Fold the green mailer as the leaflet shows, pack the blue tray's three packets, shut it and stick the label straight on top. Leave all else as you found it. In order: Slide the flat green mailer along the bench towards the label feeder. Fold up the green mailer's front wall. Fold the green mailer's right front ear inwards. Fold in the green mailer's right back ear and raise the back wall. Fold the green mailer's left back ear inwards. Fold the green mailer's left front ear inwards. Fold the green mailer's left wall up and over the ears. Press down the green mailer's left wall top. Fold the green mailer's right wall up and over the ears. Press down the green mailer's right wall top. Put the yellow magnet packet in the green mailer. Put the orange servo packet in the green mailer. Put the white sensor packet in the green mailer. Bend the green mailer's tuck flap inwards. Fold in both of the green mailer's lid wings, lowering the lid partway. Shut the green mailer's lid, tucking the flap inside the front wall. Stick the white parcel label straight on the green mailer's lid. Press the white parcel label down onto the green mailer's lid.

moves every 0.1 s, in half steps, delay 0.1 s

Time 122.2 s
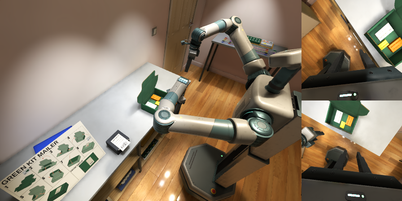C546 R578658486493600502526500596040e656589528 L551712426488599494455500589063e525643352

Re500538486 Le502524500
Re500538486 Le502526500
Re500538486 Le502526502
Re498538486 Le502524502
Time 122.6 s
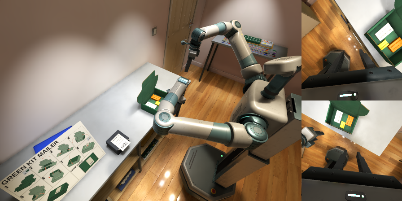C546 R578658486493600502526500597040e657595526 L551712426488599494455500589063e525647352

Re498538486 Le504524503
Re498538486 Le504524501
Re496536483 Le504524501
Re496536483 Le504524501
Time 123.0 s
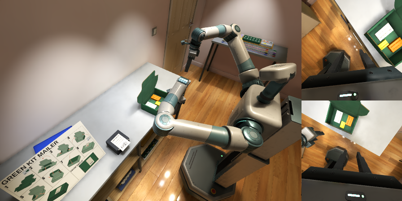C546 R578658486493600502526500597040e657601524 L551712426488599494455500589063e526650352

Re496534485 Le504524503
Re496532487 Le504522503
R502500498e495528489 L502500498e504518503
Re495524489 Le504516501
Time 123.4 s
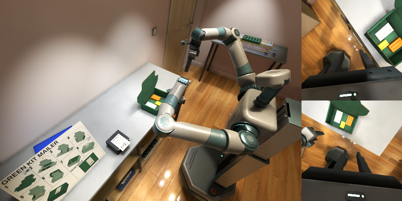C546 R578658486493600502526500596040e658607521 L551712426488599494455500589063e527654352

Re495520491 Le502514500
Re495516491 Le502514500
hold
hold
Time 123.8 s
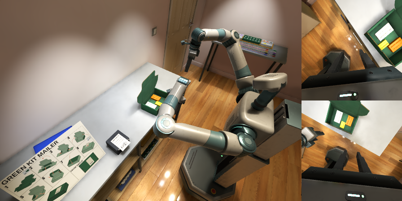C546 R578658486493600502526500596040e658609520 L551712426488599494455500589063e527656352

Re494508497 Le500506502
hold
hold
hold
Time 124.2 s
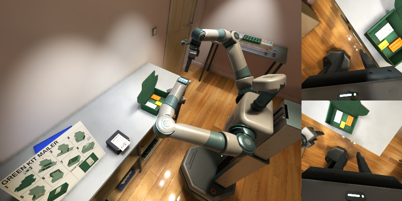C546 R578658486494600502526500597040e658610519 L551712426488599494455500589063e527656352

hold
R468506496497532504500 L463504517511484489500e497496473
R432510493495564505500 L423510536521466477500e494510457
R404514492493588509500 L388512552530452468500
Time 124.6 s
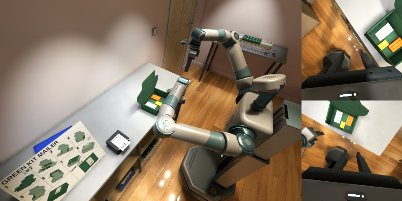C546 R577658486493600502529500596040e657610519 L551712426489599495454500589063e527656352

R392516490493596509503 L376514556535448464495
R392516492492598511500e430490449 L374514556535446464500
R396516494492600511500e427492444 L378512557535446466500
R396514492492600511500e425494438 L390512552532450470495
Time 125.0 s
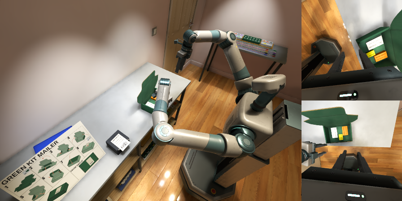C546 R558661484489599502577507563043e644607509 L529715436510599514428498569058e525664343

R396514492492600511500e422500435 L405518546530456474500
R394514492492600511500e418506431 L433534532520470483495
R396514494492600511504e415512426 L461550519
R396516494492598513500e411518422 L485558510504494497496
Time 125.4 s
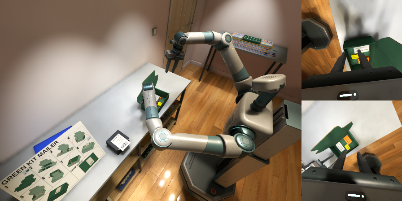C546 R541664483486599505599513511045e631607498 L514719443519593531414501551048e524672342

R398514497492596511500 L497556504502498500500
R400512507495578509500 L500538502
R403510518497558508500
R414512529499532506500
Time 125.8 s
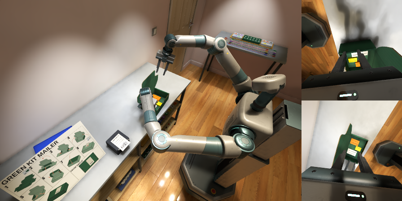C546 R525666483485599508592517465047e620611488 L513725444519593533413500549044e524675341

R427518535499516504503
R448526529
R467536522502502502497
R480546514
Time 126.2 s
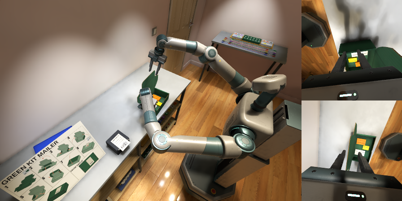C546 R512669487484598509585518451050e606622478 L513725444519592533413500549044e524676341

R489550511
R493538507
R497522504500498500500
hold
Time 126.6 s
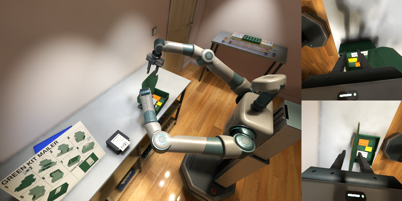C546 R509676489484598510585519451050e604626479 L513725444519592533413500549044e524676341

R504500501500500500495
R504498501500500500500
R504498501500500500495
hold
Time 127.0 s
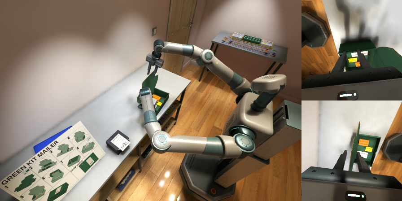C546 R509677489484598510585519452039e604627479 L513725444519592533413500549044e524676341

R502500500500500500495
hold
R502500500500500500495
R504500501
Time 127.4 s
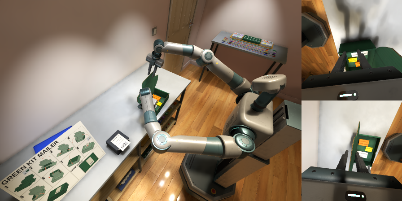C546 R509677489484598510585519452029e604627479 L513725444519592533413500549044e524676341

R504500501500500500495
hold
R502500500500500500495
hold
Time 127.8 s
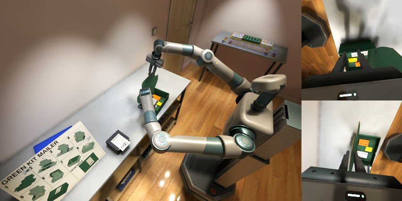C546 R509677489484598510585519452019e604627479 L513725444519592533413500549044e524676341

R502500502500500502496
R502502502505500511500
R504504503512500520497
R506506501515500526500
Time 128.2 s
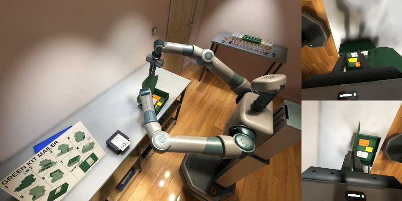C546 R509677489482598511585520452010e605626480 L513725444519592533413500549044e524676341

R506508501518500531497
R504514503521500539500e570446548
R501514504528500548500e573446544
R499520504531500555500e568454539
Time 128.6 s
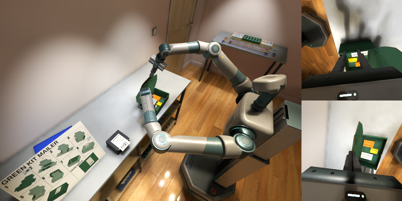C546 R509678489467592520580538454002e616616488 L513725444519592533413500549044e524676341

R497526506535500559500e553458515
R493530507533500559500 L502516498
R495532507531500555500
R495534509530500548500
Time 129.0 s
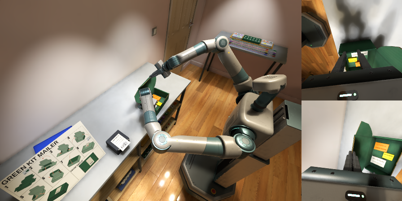C546 R508681489439571535562570465002e626607492 L513725444519592534413500549044e524676341

R495536509528500546500
R492538511528500546500e456560525
R493530507520500535500e460562529
R497520506
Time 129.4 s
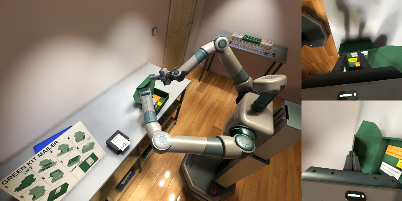C546 R507685490422543545538590479002e624609491 L513725444519592534413500549044e524676341

R514500498495500493500e507508521
R534484486484500472500e537484527
R547472480476500454500e552478537
R549470478471500448500e546482532
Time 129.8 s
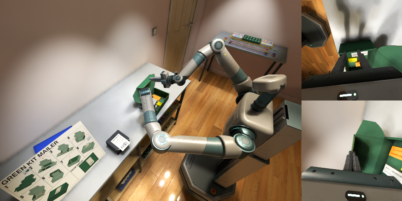C546 R509685489421542545537591479002e626611496 L513725444519592534413500549044e524676341

R543470483467500445500e528500532
R536474487467500443522e507518527
R525482491473500456500
R515490494
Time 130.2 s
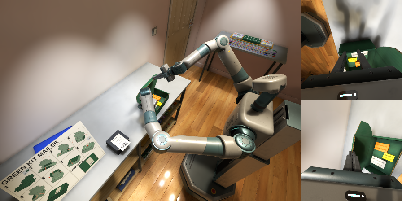C546 R515681485437569537560573466007e630610500 L513725444519592534413500549044e524676341

hold
R503496496498500498500 L502514498
R513480494498500498500 L502494500
R527458493497500496503 L502468498
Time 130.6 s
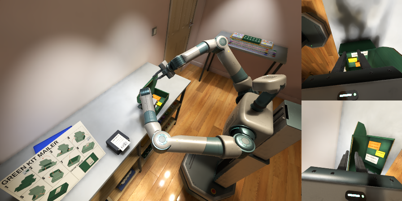C546 R517680485445577532567563462024e629612501 L513725444519592533413500549044e524676341

R538450505493500491500 L489428492493500505500
R545458524486498482507 L472390484487500508500
R553476559476498471500 L457368476480500512500
R557492592467498461500 L449366475478500513500
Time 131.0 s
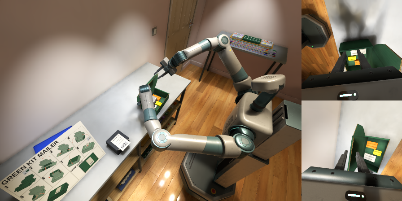C546 R521673485449581529570559460034e633610502 L511717443517594530413500549044e525670343

R553506604463498459500 L447372477478500513500
R544512597465496461504 L448382479478500513500
R527530586468496466500 L446406485483500510500
R509546582470496468500 L442432494489500507500
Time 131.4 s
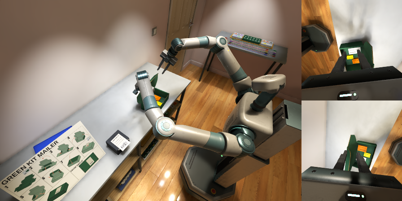C546 R529673500468594511581533452038e634618511 L502696439511598519413500549044e527655352

R496558574471496472500 L439462504
R489560565475498475500 L438484514
R490556557479498479506 L437496518498500502500
R490552543484498484500 L449508518
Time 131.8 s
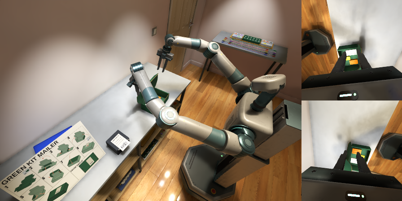C546 R530681513485599494586510451038e624630511 L491687440509599514413501549044e531648363

R490550527 L466520514
R492540513497500496500 L483524510
L492518503
hold
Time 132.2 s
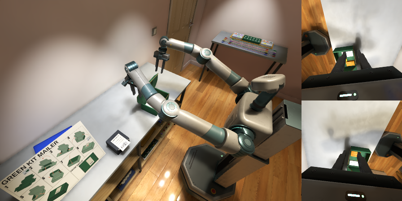C546 R527690519492599486587500451044e614640506 L484690442509599513413501549044e534648373

hold
hold
hold
hold
